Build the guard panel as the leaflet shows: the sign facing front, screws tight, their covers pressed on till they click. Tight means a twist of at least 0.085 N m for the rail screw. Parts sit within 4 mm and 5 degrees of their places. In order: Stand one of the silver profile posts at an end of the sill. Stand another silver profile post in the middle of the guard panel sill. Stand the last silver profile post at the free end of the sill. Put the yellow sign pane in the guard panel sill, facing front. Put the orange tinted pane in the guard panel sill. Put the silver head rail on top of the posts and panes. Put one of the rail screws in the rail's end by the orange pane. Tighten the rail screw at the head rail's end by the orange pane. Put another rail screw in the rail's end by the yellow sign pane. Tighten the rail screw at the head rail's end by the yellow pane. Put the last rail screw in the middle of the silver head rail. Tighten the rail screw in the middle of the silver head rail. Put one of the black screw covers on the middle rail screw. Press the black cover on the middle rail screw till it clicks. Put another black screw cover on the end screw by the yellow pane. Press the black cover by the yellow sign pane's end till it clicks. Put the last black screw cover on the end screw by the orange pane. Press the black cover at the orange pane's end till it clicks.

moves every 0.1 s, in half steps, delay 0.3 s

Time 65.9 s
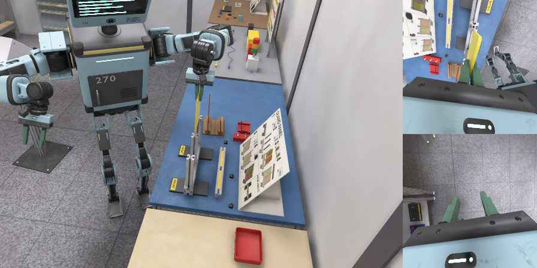C539 R348707478482588456402479498048e284666519 L510675525500600499401500513004e535632598

L500504500
L500508500
L500510500
L500512500
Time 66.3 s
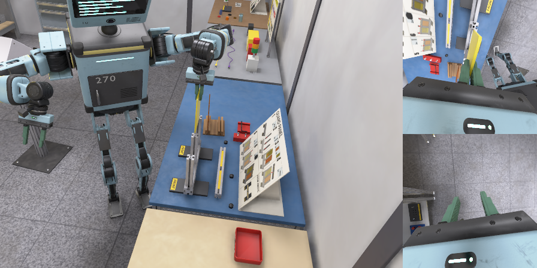C539 R348707478482588456402479498048e284666519 L510674525500600499401500514004e534631598

L500516500503500499500
L501500498502500501500
hold
hold
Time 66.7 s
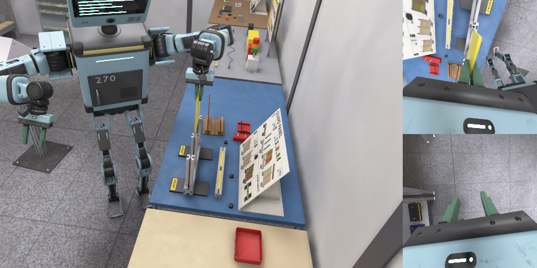C539 R348707478482588456402479498048e284666519 L510675525500600498401500513004e535632598

L499500502
hold
hold
L500500500503500499500
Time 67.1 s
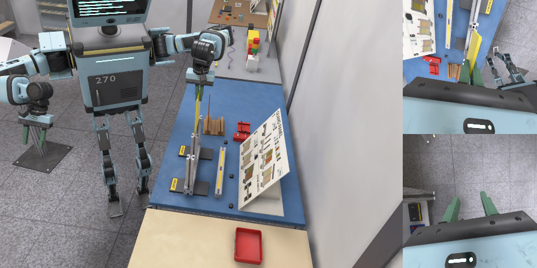C539 R349707478482588456402479498048e284666519 L510675525500600499401500513004e535632598

L500498500
L501496503
L501496503
hold
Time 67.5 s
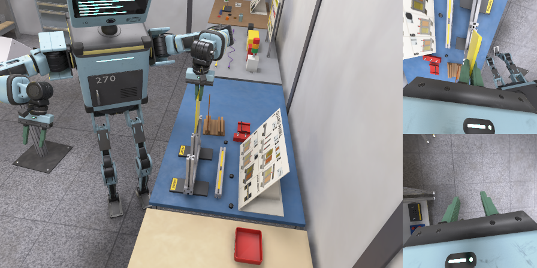C539 R349707478482588456402479498048e284666519 L510675525500600499401500513004e535632598

L500500500
L500504500
L500508500
L500510500
L500512500
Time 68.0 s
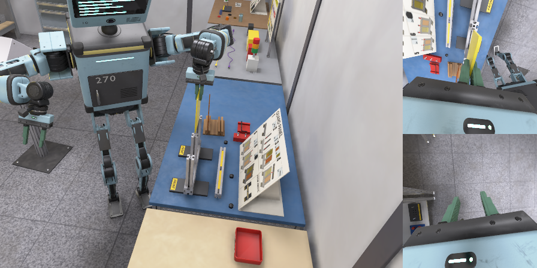C539 R349707478482588456402479498048e284666519 L510674525500600500401500513004e535632598

L500516500
L501500498
hold
L501500498
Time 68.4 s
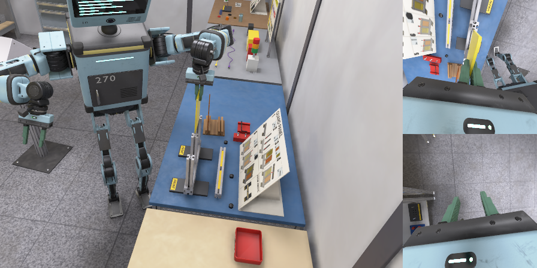C539 R348707478482588456402479498048e284666519 L510675526500600498401501513004e535632598

L499500502500500500500
hold
hold
L500498500
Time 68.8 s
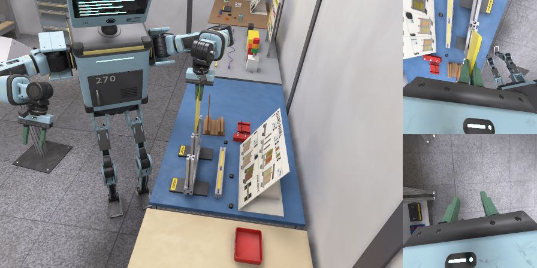C539 R349707478482588456402479498048e284666519 L510675525500600500401500513004e535632598

L500496500
L500492500
L500490500
L500492500
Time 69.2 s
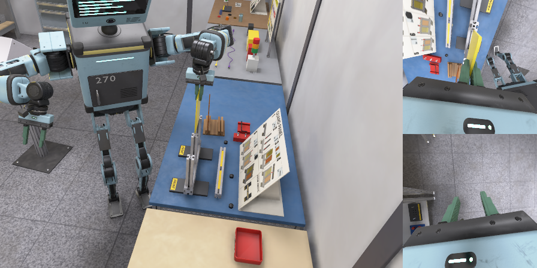C539 R349707478482588456402479498048e284666519 L510675526500600500401500513004e535632598

L500494500
hold
L500498500
hold
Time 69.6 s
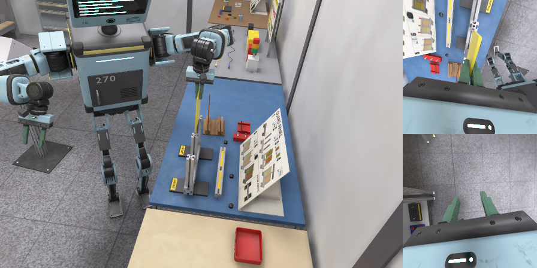C539 R348707478482588456402479498048e284666519 L510673525500600500401500513004e535632598

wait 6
L500500500500498500500
L501502498500496500500
L502504496
L501506498
L500508500
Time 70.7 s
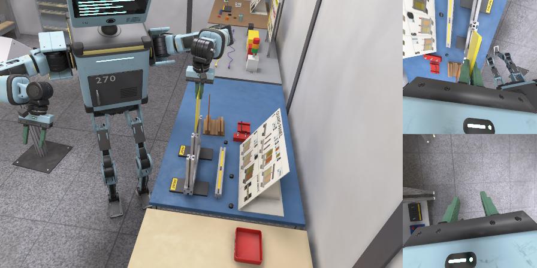C539 R348707478482588456402479498048e284666519 L510673525500600500401500513004e534631598

L500510500
L500510500
L500508500
L500508500
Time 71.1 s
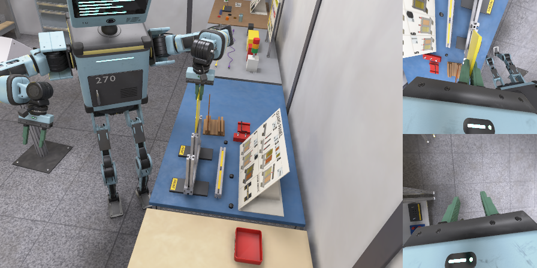C539 R348707478482588456402479498048e284666519 L510674525500600500401500512004e535632598

L500508500
L500506500
hold
hold
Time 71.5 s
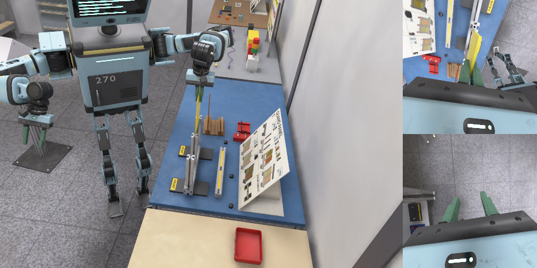C539 R348707478482588456402479498048e284666519 L510676525500600500401500512004e535633598

hold
L500504500
L500510500
L500522500
L500536500
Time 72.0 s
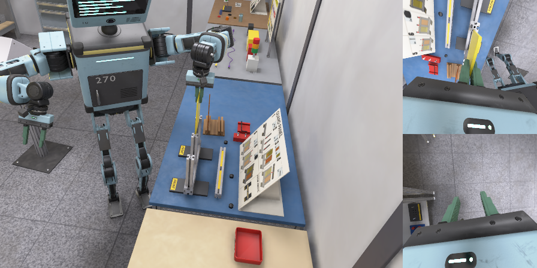C539 R348707478482588456402479498048e284666519 L510677525500600500401500512004e535633598

L500550500
L500558500500498500500
L500562500
L498562499
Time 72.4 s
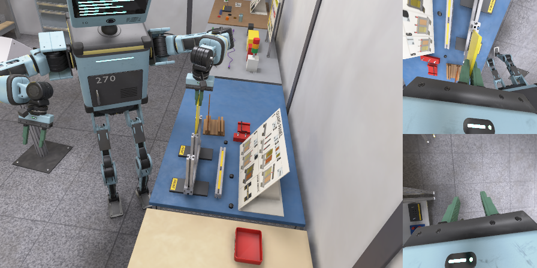C539 R348707478482588456402479498048e284666519 L510682525500600500401500512004e536636598

L498564499
L500564500
L500562500503500499500
L500556500
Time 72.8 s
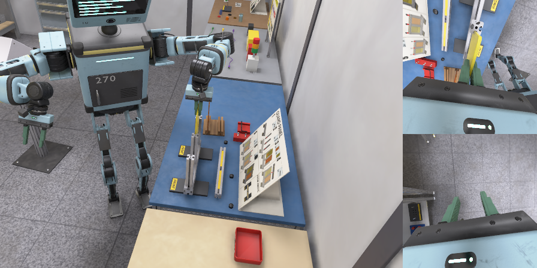C539 R349707478482588456402479498048e284666519 L510695525500600500401500511004e538641597

L500548500500500500500
L500542500
L500532500
L500522500
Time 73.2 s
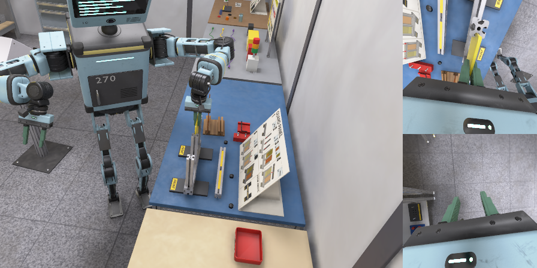C539 R349707478482588456402479498048e284666519 L510709525501600501401501511004e538647596

L500514500
L499508502
L499504502
L500502500
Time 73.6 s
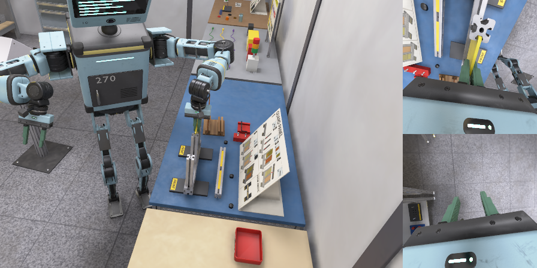C539 R349707478482588456402479498048e284666519 L510716525500600500401500511004e539650596

hold
hold
L500502500500500500526
hold
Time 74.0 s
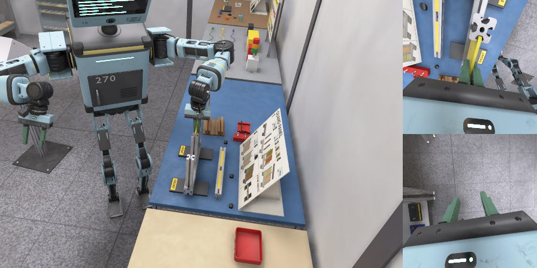C539 R348707478482588456402479498048e284666519 L510717525500600500401500511004e539651596

hold
hold
hold
hold
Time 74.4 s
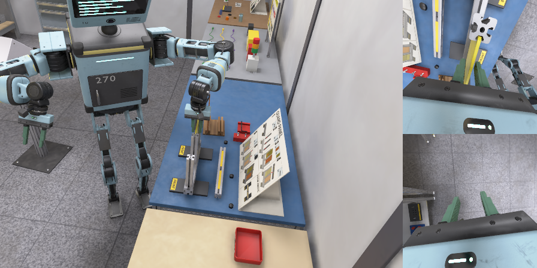C539 R348707478482588456402479498048e284666519 L510718525500600500401500511029e539651596

L500496500
L500490500
L500476500
L500464500
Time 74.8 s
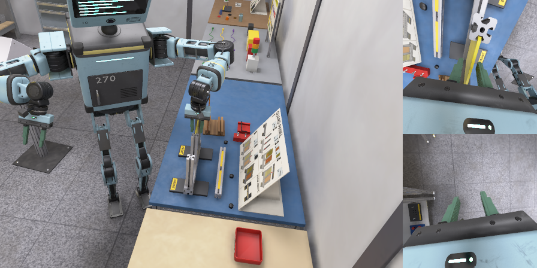C539 R348707478482588456402479498048e284666519 L510718525500600500401500511030e539651596

L501454507
L504452517
L510460539500498500504
L517474563e517492563
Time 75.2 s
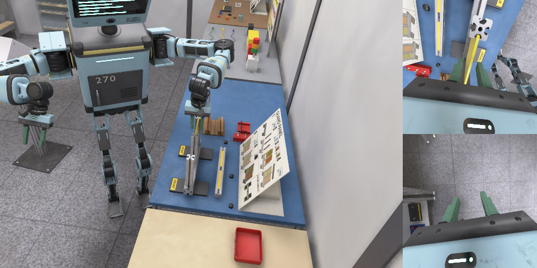C539 R348707478482588456402479498048e284666519 L510712525500600500401500511030e539649596

L525490589e520504587
L530504610502498501500e521518611
L533512622502496501500
L533512627
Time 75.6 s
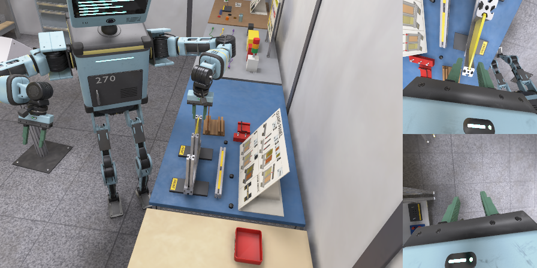C539 R348707478482588456402479498048e284666519 L513704535501600500401501510034e541647605

L533512627500498500503
L533514627500496500500
L530514619
L527512605502498501500
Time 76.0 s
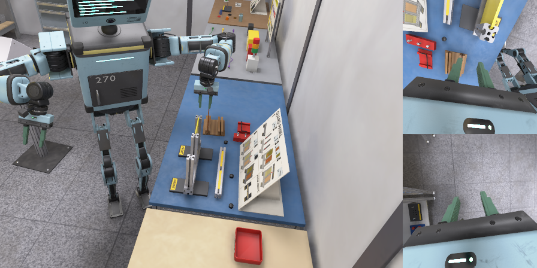C539 R349707478482588456402479498048e284666519 L520706562500600500400500508035e544653632

L520508580e459540582
L513506551
L509504525503498499505
L505502513
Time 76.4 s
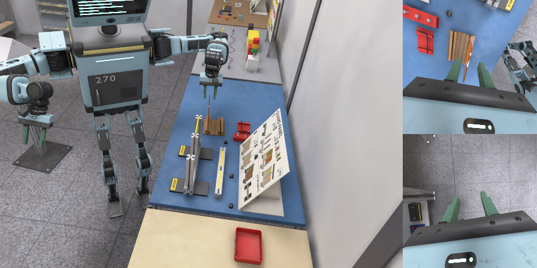C539 R348707478482588456402479498048e284666519 L526709586500600500400500506037e537663660

L503500508
hold
hold
hold
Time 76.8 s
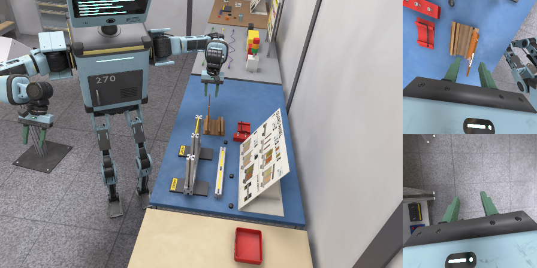C539 R348707478482588456402479498048e284666519 L527709592500600500400500505042e532667667

hold
L500500500500500500503
hold
L500500500500500500495
hold
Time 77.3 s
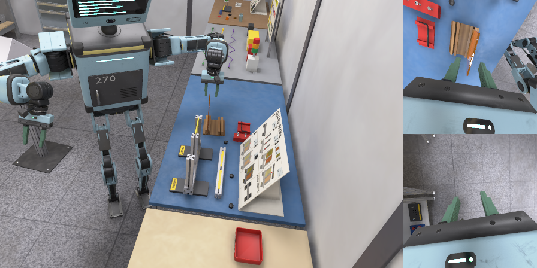C539 R348707478482588456402479498048e284666519 L527709592500600501400500505042e532668668

hold
hold
L500512500
L502524501
L501538503499502502500
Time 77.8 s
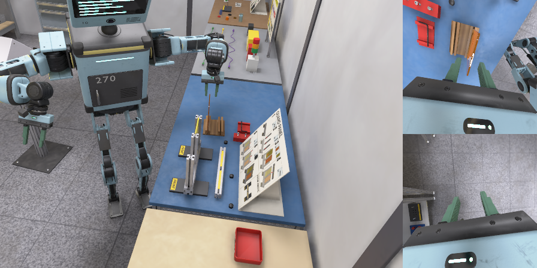C539 R348707478482588456402479498048e284666519 L527709592500600501400500505040e532668668

L502548501
L500552500498500499500
L500548500
L500536500e497504501
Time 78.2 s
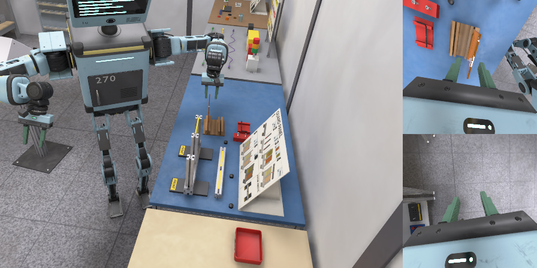C539 R348707478482588456402479498048e284666519 L528714592500600500400500506040e532668669

L500522500e498506499
L500510500e498504499
L500502500
hold
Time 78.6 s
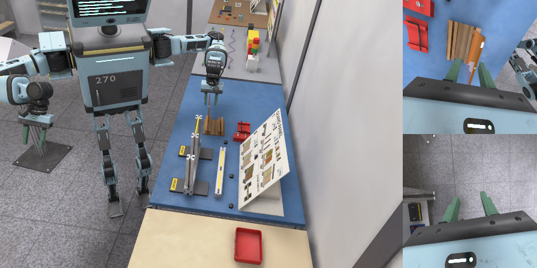C539 R348707478482588456402479498048e284666519 L528724592500600500400500506040e531668669

L500502500500500500460
hold
hold
hold
